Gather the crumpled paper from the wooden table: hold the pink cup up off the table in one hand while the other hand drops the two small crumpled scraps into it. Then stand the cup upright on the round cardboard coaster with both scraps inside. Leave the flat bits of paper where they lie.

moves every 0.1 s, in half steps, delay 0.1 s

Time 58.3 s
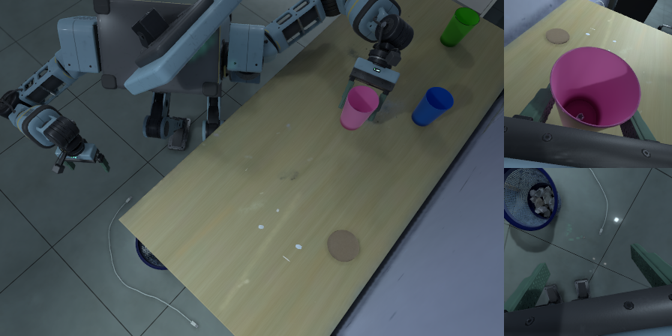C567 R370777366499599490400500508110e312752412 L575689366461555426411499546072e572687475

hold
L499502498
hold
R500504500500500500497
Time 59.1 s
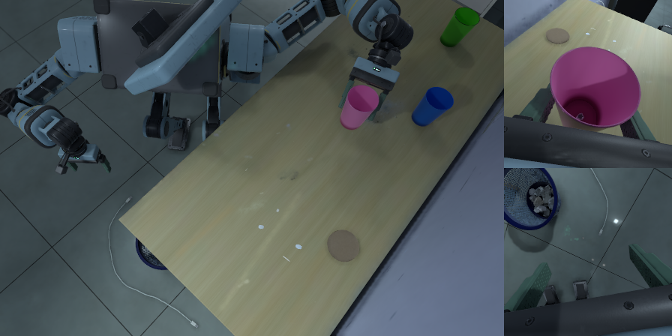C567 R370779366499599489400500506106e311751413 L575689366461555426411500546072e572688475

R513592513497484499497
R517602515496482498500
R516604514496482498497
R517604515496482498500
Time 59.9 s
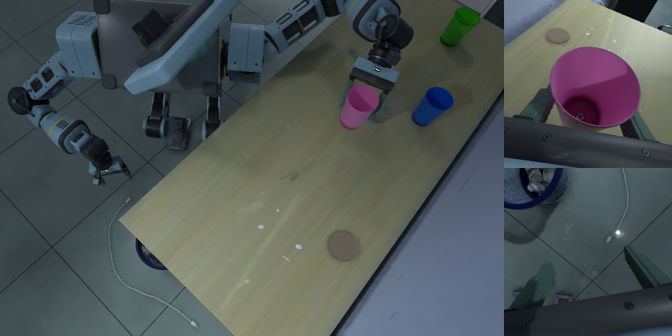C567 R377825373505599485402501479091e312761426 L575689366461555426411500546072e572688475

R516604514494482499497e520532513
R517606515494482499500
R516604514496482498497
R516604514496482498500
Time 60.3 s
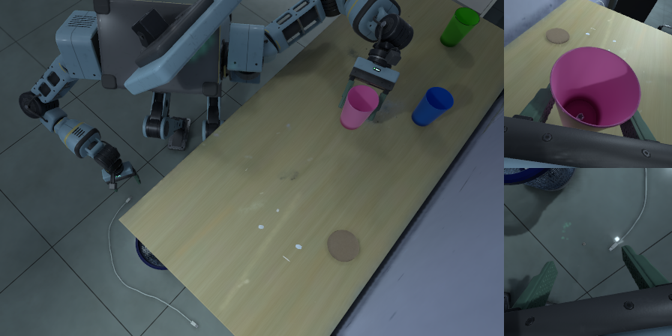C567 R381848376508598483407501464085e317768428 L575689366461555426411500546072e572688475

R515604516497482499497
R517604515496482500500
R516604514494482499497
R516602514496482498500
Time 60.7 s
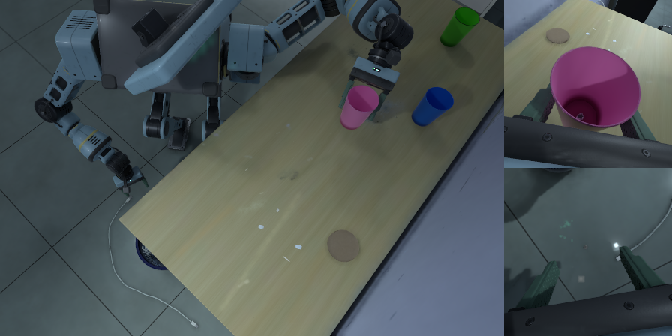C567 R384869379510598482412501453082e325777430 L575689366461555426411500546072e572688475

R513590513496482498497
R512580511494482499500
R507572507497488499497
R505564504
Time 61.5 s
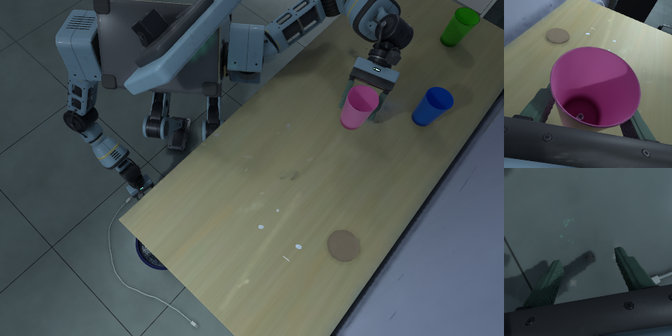C567 R388905383515597481421501439067e346790427 L575689366461555426411500546072e572688475

R500516500500500500497
hold
R498500501500500500497
hold
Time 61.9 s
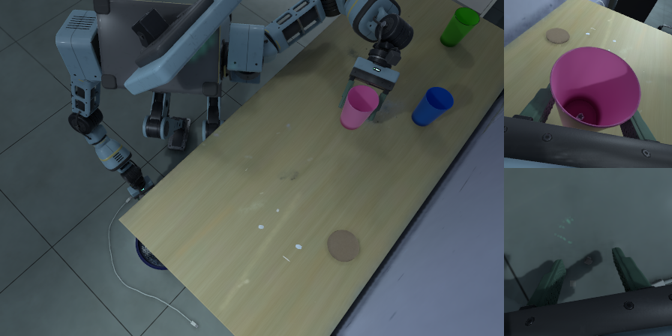C567 R388908383515597481421500439061e350792426 L575689366461555426411500546072e572688475

R500500500500500500497
hold
R500500500500500500497
hold
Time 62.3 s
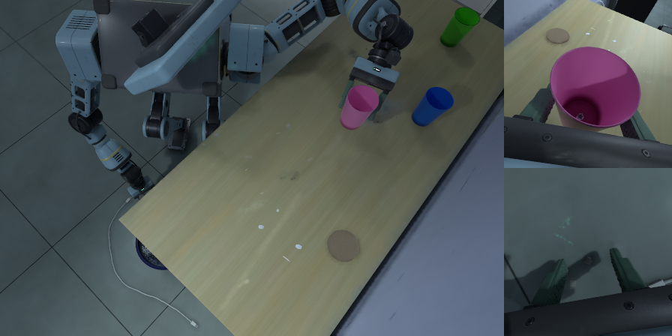C567 R388908383515597481421500439055e350792426 L575689366461555426411500546072e572688475

R501502502501500502497
R505506504
R507510503500502500497
R504512502
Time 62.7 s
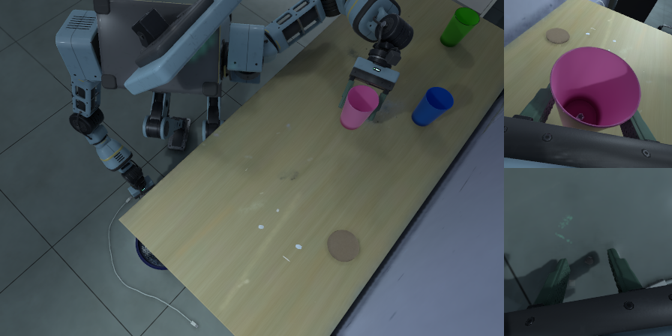C567 R389909384514597481421500439049e350792426 L575689366461555426411500546072e572688475

R500510500500500500497
R497510499
R500510500498500501497
R500510500
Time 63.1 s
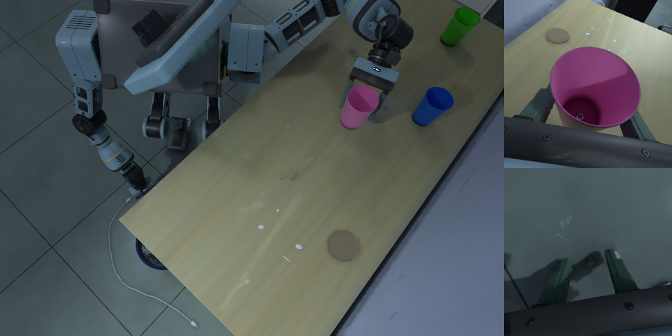C567 R388911384514597481421500439043e353793425 L575689366461555426411500546072e572688475

R500510500500500500497
R499510498
R502510499500500500497
R500510500
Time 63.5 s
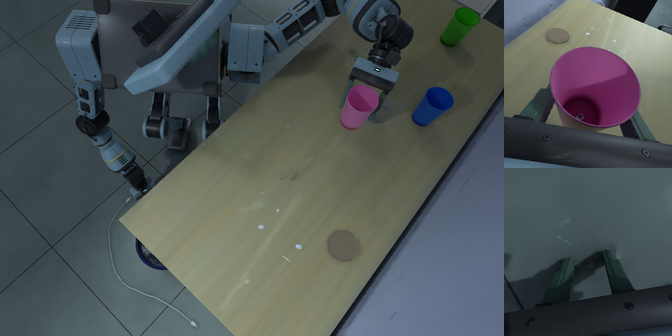C567 R389913384514597481421500439040e356794425 L575689366461555426411500546072e572688475

R498510501500500500497
R500510500
R500500500500500500497
hold
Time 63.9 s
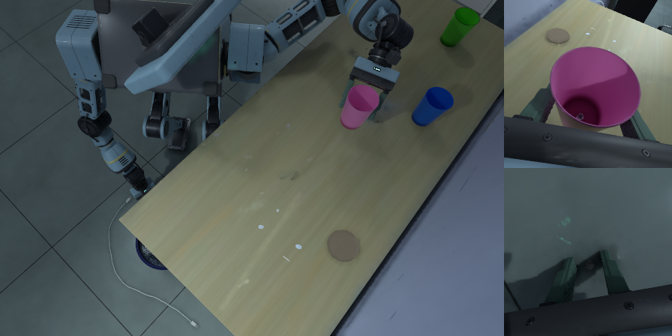C567 R388915384514597481421500439031e358794424 L576689366461555426411500546072e572688475

hold
hold
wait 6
R498500501500500500497
R497500502500500500496
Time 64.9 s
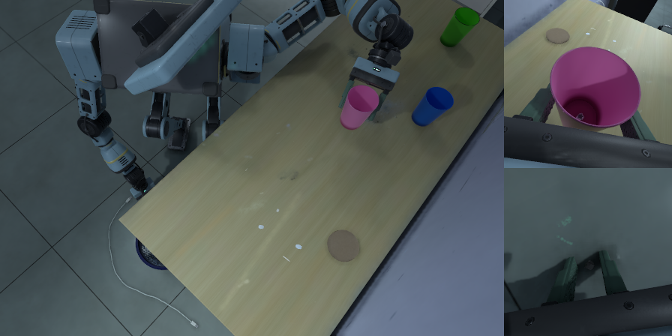C567 R389915384514597481421500439031e357794424 L575689366461555426411500546072e572688475

hold
R501500502500500500497
hold
R500500500500500500497
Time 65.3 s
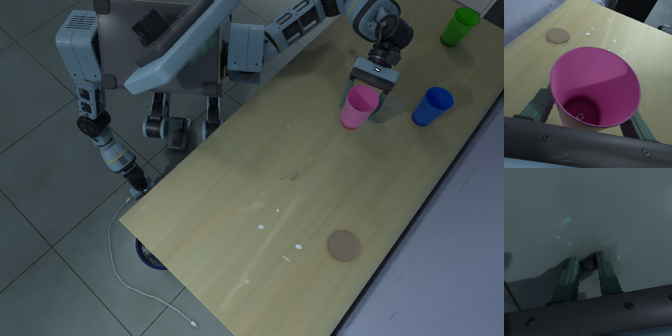C567 R388915384514597481421500439024e357794424 L575689366461555426411500546072e572688475

hold
R500500500500500500497
hold
R500500500500500500497
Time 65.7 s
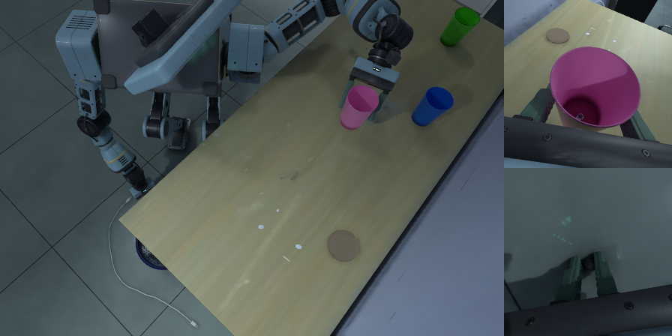C567 R388915384514597481421500439018e357794424 L575689366461555426411500546072e572688475

hold
R500500500500500500497
hold
R500500500500500500497
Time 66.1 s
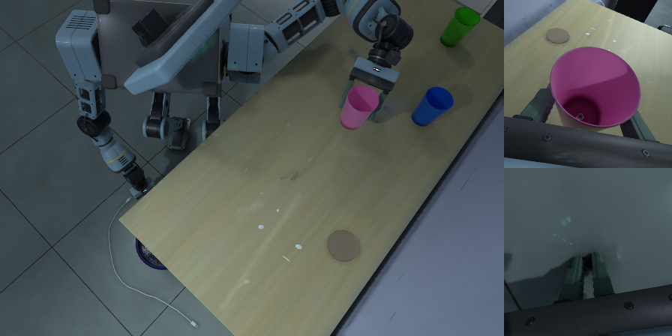C567 R388915384514597481421500439012e357794424 L575689366461555426411500546072e572688475

hold
hold
R500494500
R500486500
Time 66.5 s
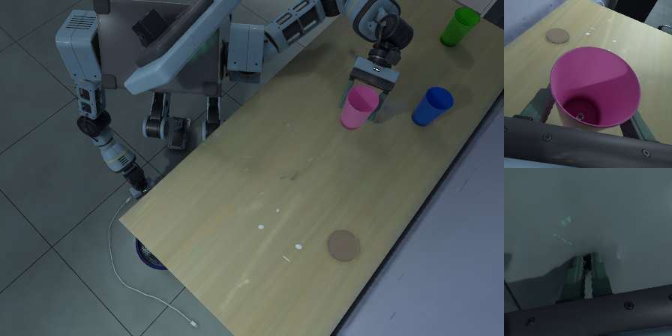C567 R388915384514597481421500439010e357794424 L575689366461555426411500546072e572688475

R500476500
R500468500
R500468500
R500472500
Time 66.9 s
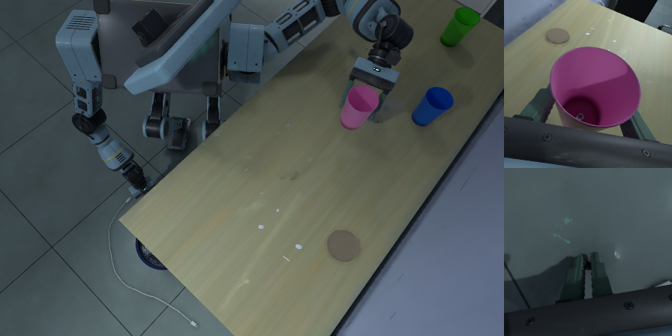C567 R388910384514597481420500439010e351793427 L575689366461555426411500546072e572688475

R501484502
hold
R500500500
hold
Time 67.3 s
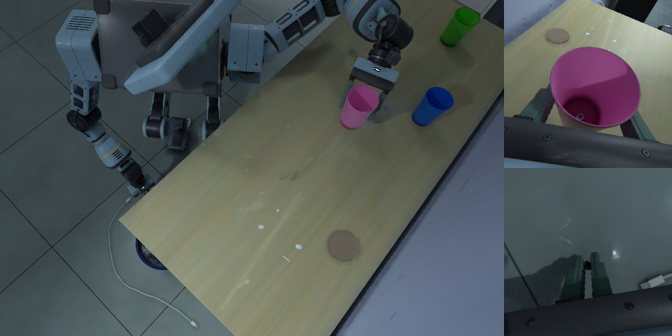C567 R388906384514597481420500439010e348791429 L575689366461555426411500546072e572688475

hold
R502494499 L500494500
R501484497e507488510 L501484502e502486503
R499474498e513478516 L499474503e505474504
R499466498e514468515 L500464504e506466506
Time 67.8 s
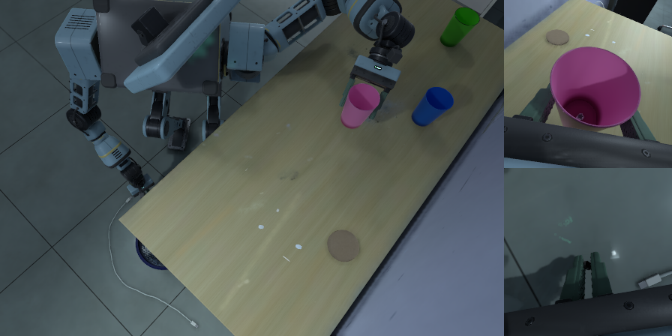C567 R388903384514597481420500439010e348790430 L575686366461555426411500546072e573687475

R500458500e510462515 L501458502e506460506
R501448497498500501500e505456516 L501448502498500501500e507454503
R501446497e504456514 L499446503e507452503
R499454498e508456509 L500454500e507454503
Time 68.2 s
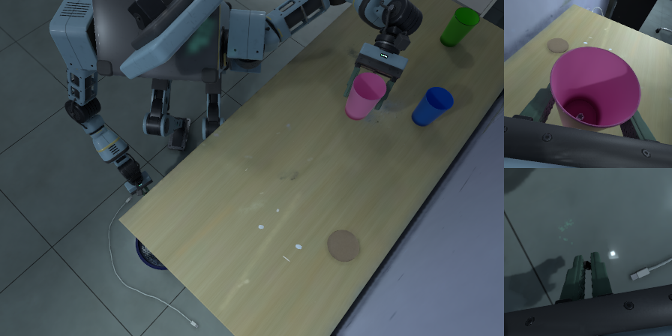C567 R388893383514597480421499439010e350782433 L576676367461554426411500546072e574678476

R499460498e512456504 L500460500e508456505
R500460500e512456504 L500460500e508456505
R502458499e510456505 L500458500e507456503
R500460500e512458504 L500460500e507458503
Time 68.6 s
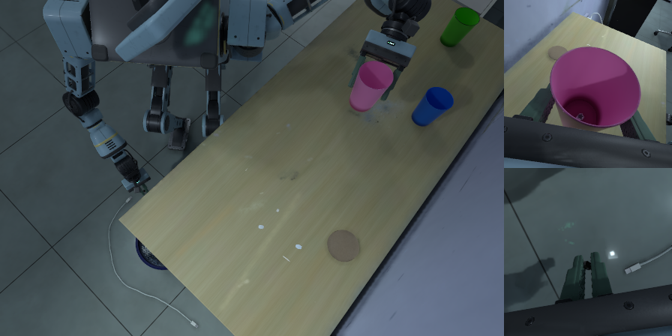C567 R388883383514597480420499439010e352773435 L576667367461554426411500546072e575668477

R500460500e511458502 L500460500e507458503
R500462500e511456502 L500462500e505456504
R500464500e513458501 L500464500e505458504
R500462500e511458502 L499462498e507458503
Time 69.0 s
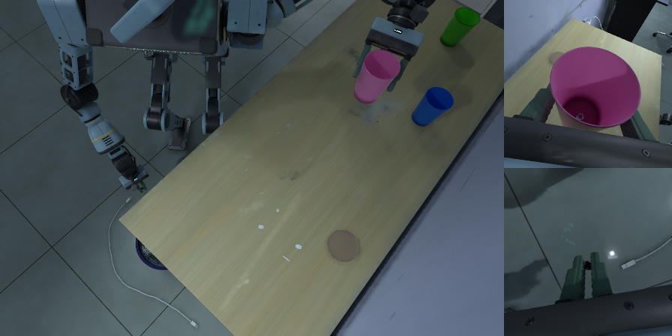C567 R388875383514597480421499439010e354763435 L576658367461554426411500546072e577658478

R500462500e510458501 L499462498e506460501
R501462502e508458502 L500460500e506460501
R501460502e507458503 L502460499e506458501
R498462501e508458502 L502462499e506458501
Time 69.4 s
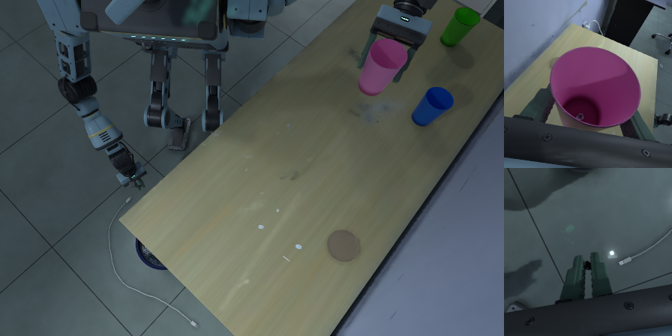C567 R388866383514597480421499439010e356754436 L575649367461554426411500546072e578649478

R500462500e508460502 L499462498e506460501
R500460500e505460504 L499462498e504460500
R500460500e503460505 L500460500e504460500
R501462502e507462503 L500462500e503460501
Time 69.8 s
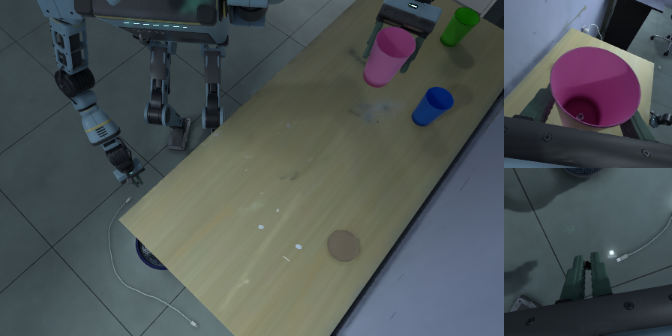C567 R388857383514597480421499439010e358745436 L575641367461554426411500546072e579640478

R502464503e508462502 L499464498e504460500
R499470503e513462499 L501468497e504462500
R499478503e514468496 L501476497502500499500e503468501
R499488503e509482499 L500488500e502482499
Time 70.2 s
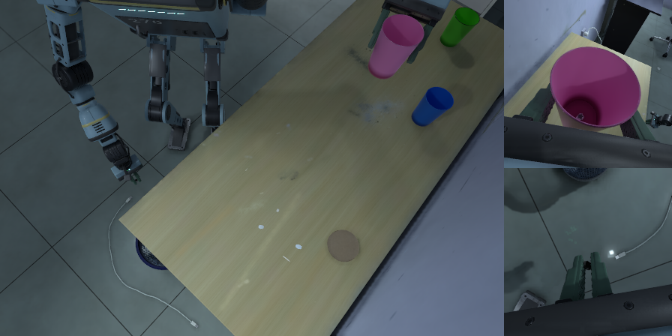C567 R388850383514597480420499439010e360736437 L576633366461554426411500546072e580632478

R501496502502500499500e501496502
Re498502501 L500498500
hold
hold
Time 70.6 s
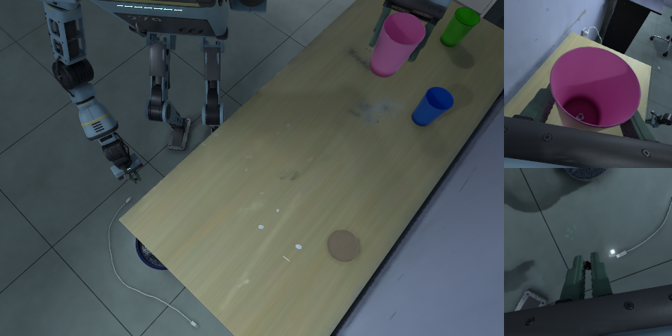C567 R388849384515597481420500439010e361734436 L575632366461555426411500546072e580629478

hold
R499486498 L492504498500502500500
R501470497 L482512495500504500500
R500448493 L470522491500508500500
R501426490501500502500 L458532487500512500500
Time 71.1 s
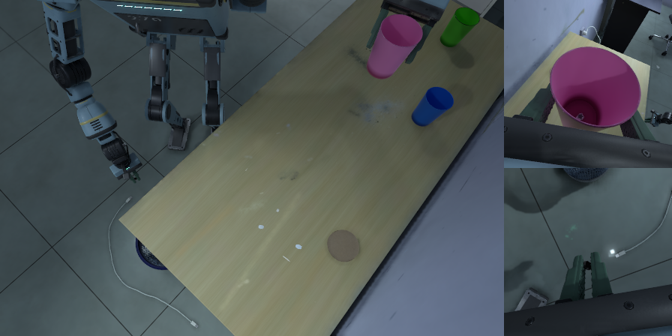C567 R388847384514597481420500439010e358734438 L574633366460555426412500547072e581630478

R500408488 L448540481500514500500
R501398487 L442544480500516500500
R501394487 L439544480500518500500
R501394487 L439544480500518500500
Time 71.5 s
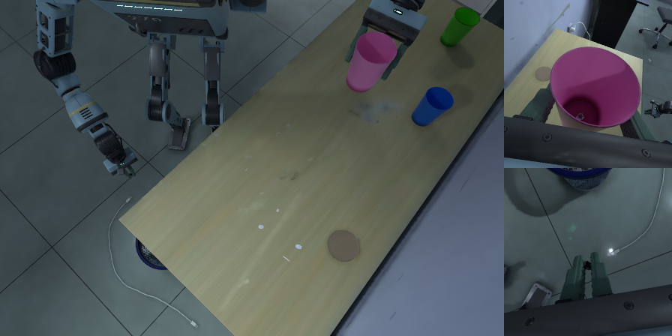C567 R388830381513597481420499440010e345730443 L564641362454555431417500555072e583632475

R500394486503498501500 L440546481500516500500
R502394484 L439546482500516500500
R502394484 L439544482498518501500
R501394487 L439546480500518500500
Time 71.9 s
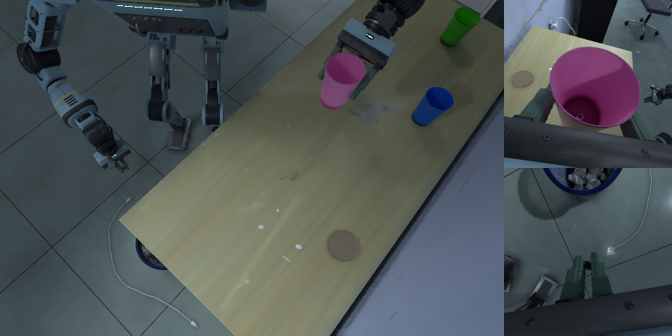C567 R388807378513597482421499439010e335724444 L551651358445555437425500566072e586635468

R503396486 L441546479500516500500
R506396484503500501500 L440544481500516500500
R512396485 L440546481500518500500
R515396483 L440544481500518500500
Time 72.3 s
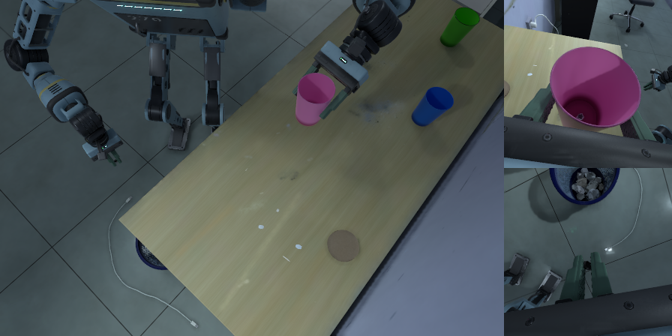C567 R389780375513598482421499439010e330719440 L535662353436555446435500576072e588639459

R521400481 L440544481500516500500
R527400483 L440544481500516500500
R533400481501498502500 L440544481500518500500
R537404481500498500500 L442544480500518500500
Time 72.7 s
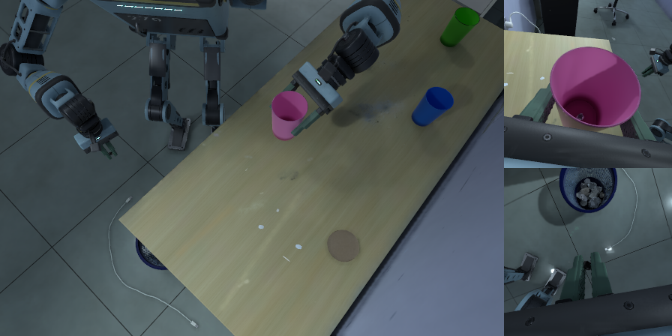C567 R394758371513598482420500439010e330716431 L522672349430555455446500584072e590646446

R544404479498496497500e520472428 L442546480500516500500
R550406477497492495500e514458422 L440546481498516501500
R554410477496490493500e514446419 L440546481500516500500
R560416478496492493500e516438421 L442544480500516500500
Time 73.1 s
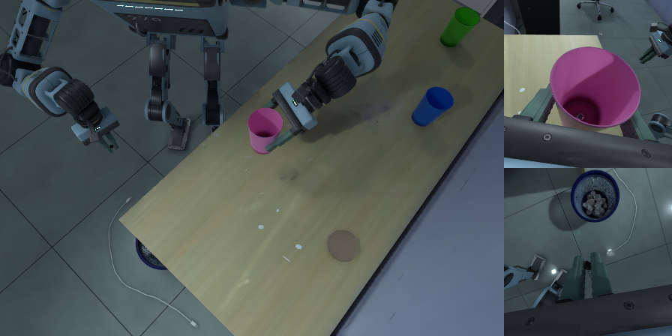C567 R402739366514597481422500438010e335711415 L510681345425555463456500590072e589658432

R564418478493492493500e524436423 L442544480500518500500
R569420477493492493500e534442428 L443544482500516500500e474546441
R573424477496492493500e542442432 L447540484500514500500e474538448
R575424476496492493500e549440435 L454534484498514501500e475534457
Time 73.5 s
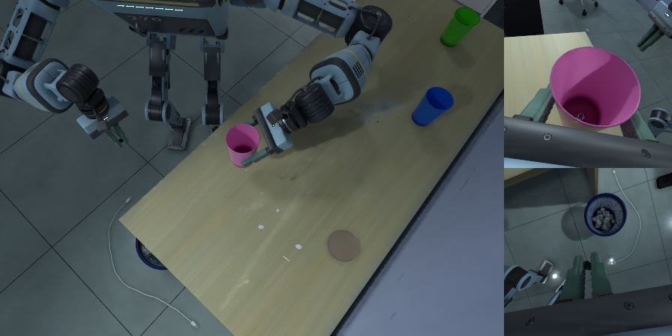C567 R417718361521595478427500432010e340698398 L495693340420555475470500595072e584670418

R577428476493492493500e557450444 L469526489500510500500
R580430477493492493500e564456452 L481516493500506500500
R580428477495492492500e556438454 L492506498
R579430475495492492500e555436460
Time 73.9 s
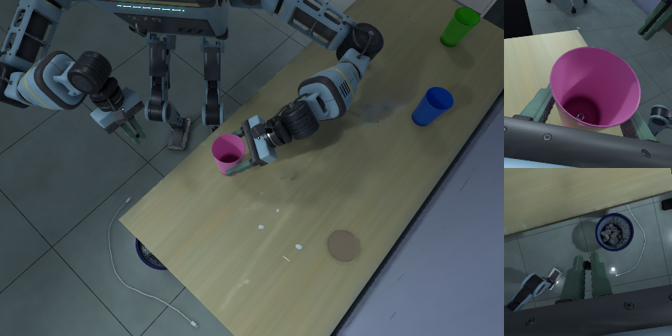C567 R434702355527593475431501428010e353686385 L488698338418554481478500597072e580675411

R579434475493492493500e565450468
R582434476493490493500
R586440475493490493500
R591448475492490491500
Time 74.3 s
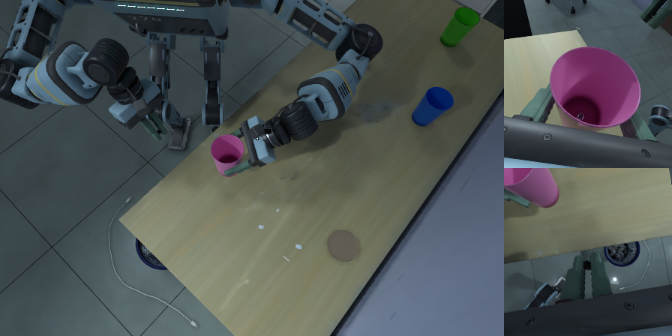C567 R452687350534590473436501423010e367673378 L487699338418554481478500597072e579675410

R598460475493492493500
R600472474494494494500
R602488474493494493500
R601506475493492493500
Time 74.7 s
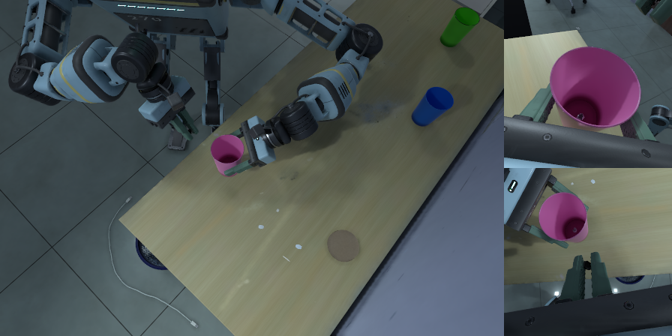C567 R473678344540587472441500419010e385665375 L487699338418554481478500597072e579675410

R586528478494494494500
R564540485495496496500
R532540491498498497500
R509532496498500497515
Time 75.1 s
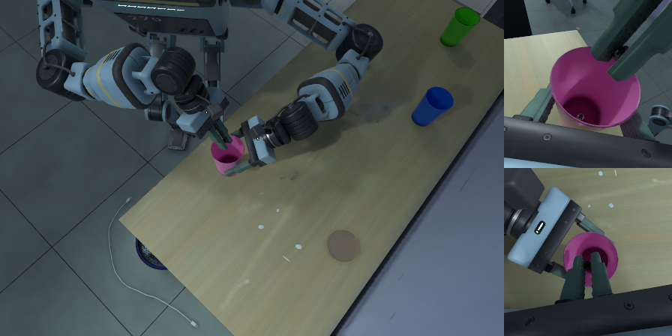C567 R492683340544585470445499417010e399665377 L487699338418554481478500597072e579675410

R499520498499500498500
R500506500
hold
hold
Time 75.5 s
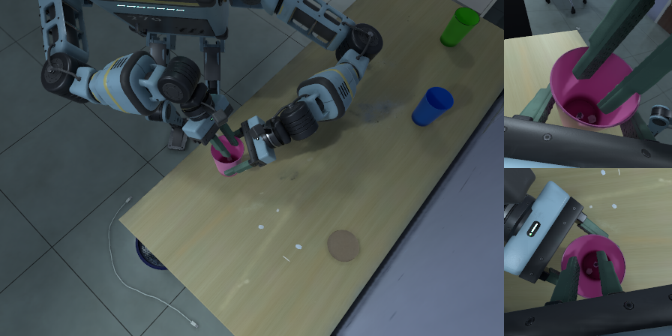C567 R493687339545584470445500416025e400667377 L487699338418554481478500597072e579675411

hold
R500488500
R497472502
R482454512 L506500494500496500500
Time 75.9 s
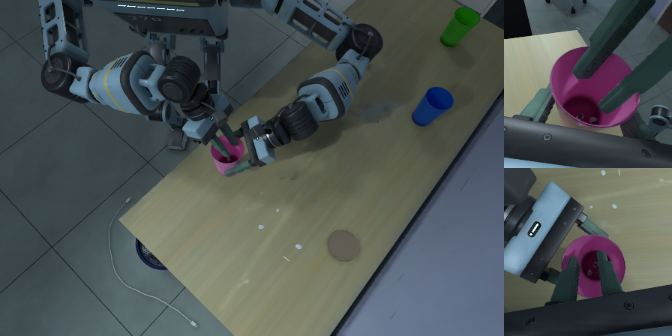C567 R493686339545584470445500416025e400667377 L487699338418554481478500597072e579675411

R461446525 L516500487500490500500
R443458537 L531500478500482500500
R436478544e444512494 L543500467500474500500
R449490535e457516497 L555500460500468500500
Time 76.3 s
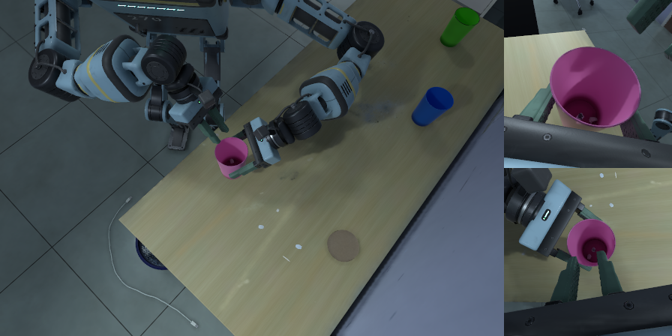C567 R486676344545584470445500416025e393663376 L491699335420554475470500596072e581674412

R466496522 L562502455500466500500
R485500510 L565502453500464500500
L563502454500464500500
R500500500 L563502454500464500500
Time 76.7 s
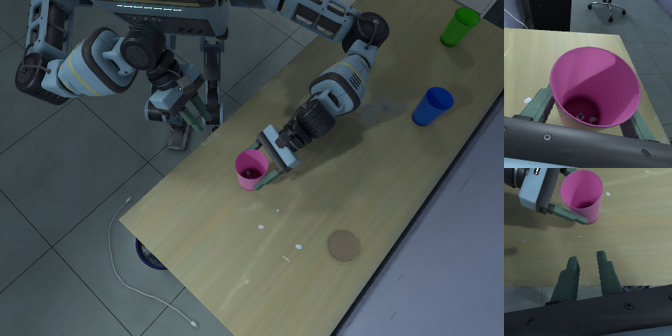C567 R478675349545584470445500417025e386666375 L502699327427554458450500587072e584671417

L566500455500464500500
L564500456500464500500
L564502456500464500500
L564502456500464500500
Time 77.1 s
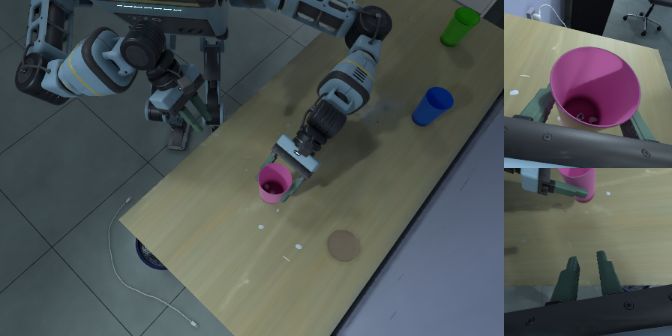C567 R478675349545584470445500416025e386666375 L518700316444554438426500567072e585669419

L566500458500464500500
L566500458500464500500
L566502458500464500500
L568502458500464500500
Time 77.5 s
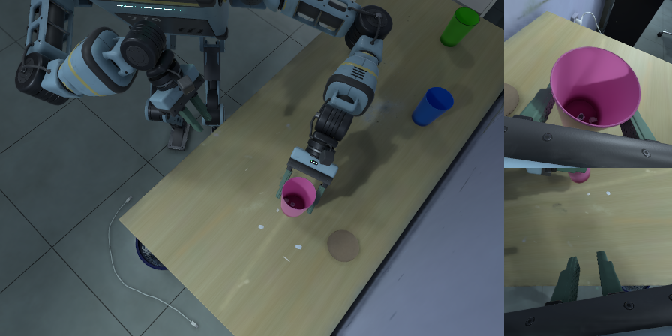C567 R478675349545584470445500416025e386666375 L531700307460554426412500548072e585669419

L568502458500464500500
L567502459500464500500e491508482
L565502460500464500500e489510479
L560502464500462500500e486512475
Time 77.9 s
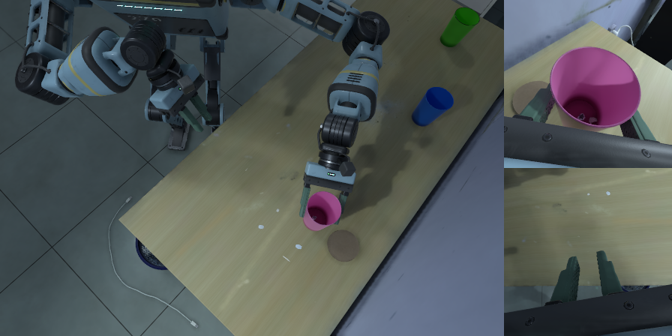C567 R478674349545584470445500416025e386666375 L548700297484555418402500518072e583671416

L554504470500462500500
L546504475500464500500
L537506481500466500500
L541520476500478500500
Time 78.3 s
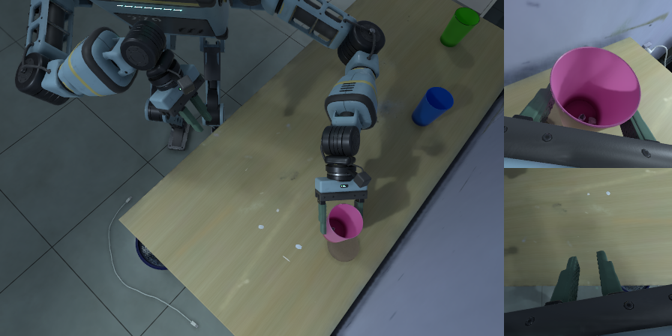C567 R478675349545584470445500416025e386666375 L560701290508554416400500491072e580674410

L546536472
L530538480500498500500
L510528493
R498500501 L500514500
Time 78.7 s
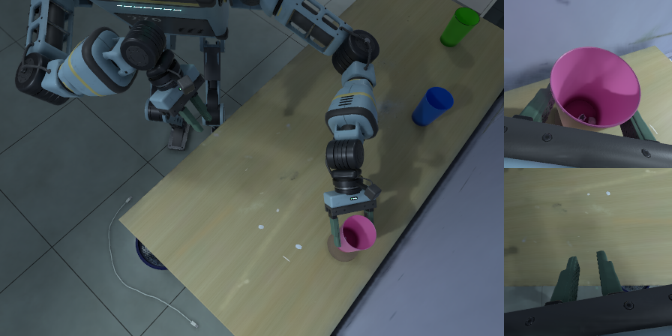C567 R478675349545584470445500416025e386666375 L568707285516555418402500480072e577677406

hold
hold
hold
L500502500
L502506496499500498500
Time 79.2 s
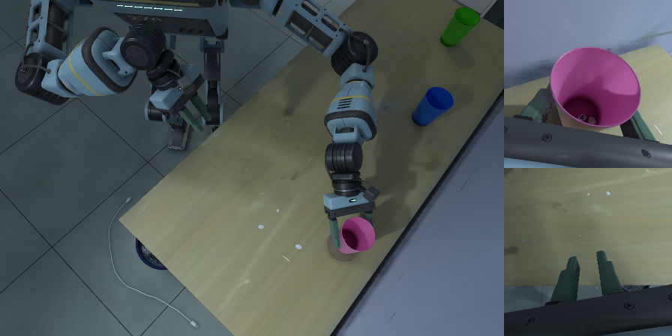C567 R478675350545584470445500416025e386666375 L568709285516555418402500480072e576678407

L503510493
L503510493
L502508496
L500508500
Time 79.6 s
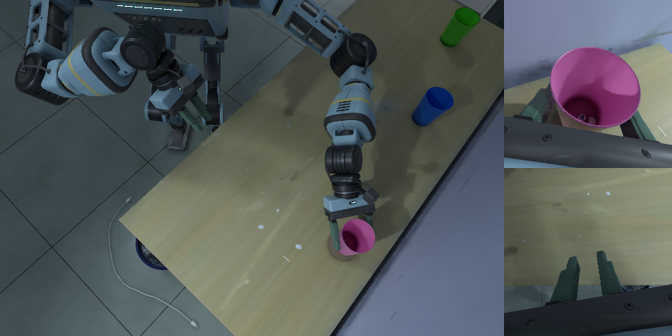C567 R478675349545584470445500416025e386666375 L569711284517554418402500480072e576679406

L500510500
L500512500
L500512500
L500510500
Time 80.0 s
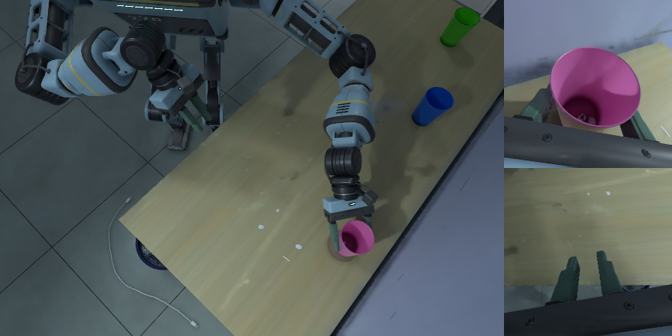C567 R478675350545584470445500416025e386666375 L569713284517554418402500480072e575680406

L500500500
hold
hold
hold
